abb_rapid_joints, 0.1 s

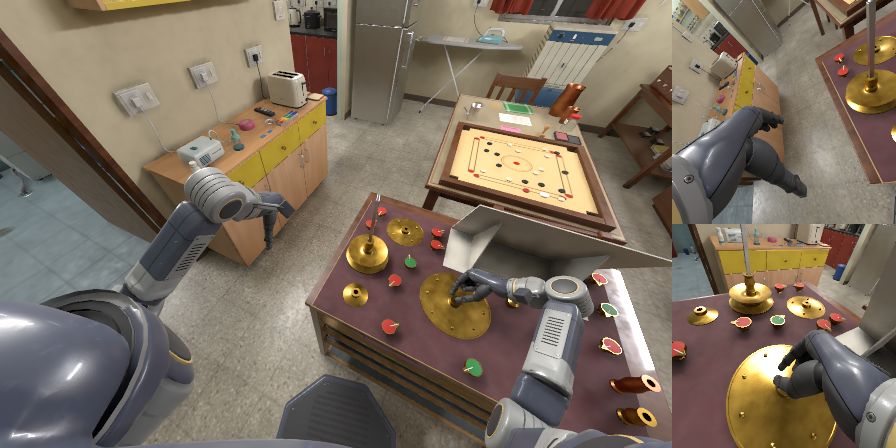R joints 51 24 -24 74 56 -94 -43, 449 -277 888, -23 43 -87, 88 48 1, 1, tips 15 35 125, 16 58 126, 6 44 74, -10 41 66, -21 39 59. L joints 64 52 -66 123 41 -97 33, 442 243 1081, 0 0 -100, -100 0 0, 96, tips 15 12 123, 21 -106 124, 4 -106 125, -13 -107 122, -28 -104 102. Torso joints 671. Base. Head 12 49. Camera 109 17 1529, 64 14 -76, 21 -98 0
T_ROB_R: MoveAbsJ [51.5,23.8,-24.3,74.1,56.1,-94.0,-42.7], vmax, fine, tool0;
T_ROB_R: g_MoveTo 0.9;
T_ROB_R: Set_thumb [15.2,35.0,124.5];
T_ROB_R: Set_index [16.0,58.2,125.9];
T_ROB_R: Set_middle [6.5,43.6,74.5];
T_ROB_R: Set_ring [-9.9,40.6,66.2];
T_ROB_R: Set_little [-21.4,38.9,59.4];
T_ROB_L: MoveAbsJ [64.4,52.3,-66.2,123.0,41.1,-96.9,32.6], vmax, fine, tool0;
T_ROB_L: g_MoveTo 96.0;
T_ROB_L: Set_thumb [15.1,12.0,123.1];
T_ROB_L: Set_index [21.1,-105.7,124.2];
T_ROB_L: Set_middle [4.0,-106.2,125.3];
T_ROB_L: Set_ring [-12.5,-106.9,121.5];
T_ROB_L: Set_little [-28.1,-104.4,102.2];
Set_torso [671.3];
Set_base [0.0,0.0,0.0];
Set_head [12.1,49.4];

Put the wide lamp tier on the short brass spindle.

T_ROB_R: MoveAbsJ [51.3,26.6,-23.4,67.6,58.3,-94.5,-44.5], vmax, fine, tool0;
T_ROB_R: g_MoveTo 29.5;
T_ROB_R: Set_thumb [15.1,15.7,124.6];
T_ROB_R: Set_index [14.7,77.4,126.1];
T_ROB_R: Set_middle [6.5,43.7,73.8];
T_ROB_R: Set_ring [-9.9,40.6,66.4];
T_ROB_R: Set_little [-21.1,38.9,59.4];
Set_base [0.0,0.1,0.0];
